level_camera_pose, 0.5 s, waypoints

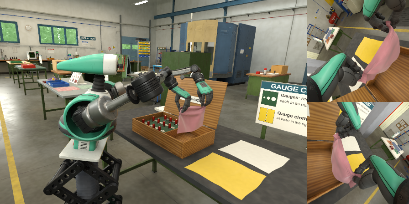R 167 296 1004, 0 100 0, 98 0 -18, 0, tips 16 33 124, 21 47 125, 7 45 125, -13 47 122, -27 49 109. L 307 294 1112, 13 99 11, -31 -6 95, 0, tips 14 -39 122, 22 -44 124, 3 -46 125, -13 -47 122, -28 -49 110. Base. Camera 573, 1 25 97, 100 -3 0
R542574501500600500598500482000t500500500i500500500m500500500r500500500l500500500 L577574528513599511469494595000t500500500i500500500m500500500r500500500l500500500 B500500500

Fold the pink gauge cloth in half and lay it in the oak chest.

Rt502525490i498484493m499494497r500501500 Lt504480491i497513494m503507496
